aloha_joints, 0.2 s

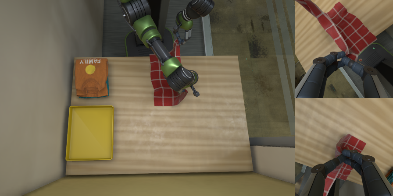R joints -21 31 65 39 -95 90, 595 41 193, 4 -1 -100, 40 -92 3, 0, tips 0 -3 141, 12 4 145, -12 5 145. L joints -20 -20 128 30 -107 60, 341 80 200, 38 -6 -92, -75 -60 -27, 0, tips 0 3 141, 12 -5 145, -12 -2 143. Torso joints 758. Base. Camera 820 -185 1093, -22 5 -97, 16 99 1
[-0.355, -0.352, 2.231, 0.518, -1.869, 1.052, 0.00, 0.000, 0.003, 0.141, 0.012, -0.005, 0.145, -0.012, -0.002, 0.143, -0.358, 0.541, 1.135, 0.673, -1.661, 1.572, 0.00, 0.000, -0.003, 0.141, 0.012, 0.004, 0.145, -0.012, 0.005, 0.145, 0.758, 0.000, 0.000, 0.000]

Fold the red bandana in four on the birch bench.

[-0.280, -0.355, 2.209, 0.513, -1.896, 0.989, 0.00, 0.000, -0.009, 0.134, 0.012, 0.009, 0.138, -0.012, 0.008, 0.138, -0.386, 0.581, 1.037, 0.682, -1.601, 1.561, 0.00, 0.000, 0.010, 0.134, 0.012, -0.009, 0.138, -0.012, -0.009, 0.139, 0.758, 0.000, 0.000, 0.000]
